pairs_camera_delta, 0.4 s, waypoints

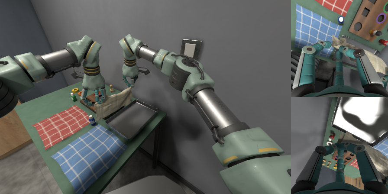R -85 -73 679, -6 64 77, -70 52 -49, 0, tips 0 -6 146, 6 1 141, -6 8 147. L -236 18 550, -14 78 61, -28 -62 73, 18, tips 0 7 146, 28 -16 147, -9 -6 148. Base. Head -19 35. Camera 533, 0 -82 -57

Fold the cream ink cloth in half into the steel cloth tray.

R: position x=+18 y=-11 z=+60 rotation rx=+5.4 ry=-5.1 rz=-2.6 grip=+27 thumb thumb_x=+0 thumb_y=+25 thumb_z=-18 index index_x=-20 index_y=-9 index_z=-16 middle middle_x=+31 middle_y=-21 middle_z=-28 | L: position x=+33 y=-1 z=+44 rotation rx=+3.3 ry=-4.9 rz=-2.3 grip=-3 thumb thumb_x=+0 thumb_y=-1 thumb_z=+0 index index_x=+0 index_y=+0 index_z=+0 middle middle_x=+3 middle_y=+2 middle_z=-1 | base forward=+0 left=+0 turn_left=+0.0
